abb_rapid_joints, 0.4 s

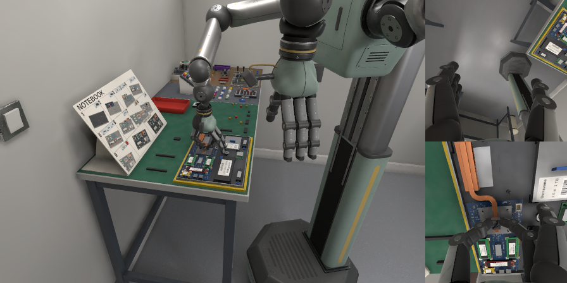R joints 80 20 -114 88 -65 -8 -1, 492 -112 39, -2 -5 -100, -94 35 0, 9, tips 0 -15 144, 23 78 146, 0 12 146, -23 78 145. L joints 150 66 -138 128 -84 22 -126, 397 362 359, 0 0 -100, 1 -100 0, 126, tips 0 76 145, 23 -74 147, 0 -74 147, -23 -74 147. Torso joints 890. Base. Camera 615 798 620, -14 -84 -52, -99 17 0
T_ROB_R: MoveAbsJ [80.2,20.1,-114.0,87.9,-65.2,-8.5,-1.4], vmax, fine, tool0;
T_ROB_R: g_MoveTo 9.1;
T_ROB_R: Set_thumb [0.0,-14.7,143.7];
T_ROB_R: Set_index [23.0,78.1,145.5];
T_ROB_R: Set_middle [0.0,12.0,145.7];
T_ROB_R: Set_ring [-23.0,78.3,144.7];
T_ROB_L: MoveAbsJ [150.2,65.6,-138.4,128.2,-83.8,21.8,-125.7], vmax, fine, tool0;
T_ROB_L: g_MoveTo 126.1;
T_ROB_L: Set_thumb [0.0,75.7,144.9];
T_ROB_L: Set_index [23.0,-74.0,146.6];
T_ROB_L: Set_middle [0.0,-74.0,146.6];
T_ROB_L: Set_ring [-23.0,-74.0,146.6];
Set_torso [890.1];
Set_base [0.0,0.0,0.0];

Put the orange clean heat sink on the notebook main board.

T_ROB_R: MoveAbsJ [80.0,19.9,-114.1,87.5,-65.0,-8.5,-1.7], vmax, fine, tool0;
T_ROB_R: g_MoveTo 10.7;
T_ROB_R: Set_thumb [0.0,-15.6,143.6];
T_ROB_R: Set_index [23.0,78.0,145.6];
T_ROB_R: Set_middle [0.0,13.2,145.7];
T_ROB_R: Set_ring [-23.0,78.7,144.4];
T_ROB_L: MoveAbsJ [150.1,65.5,-138.3,128.1,-83.8,21.9,-125.7], vmax, fine, tool0;
Set_base [0.0,-0.1,0.0];
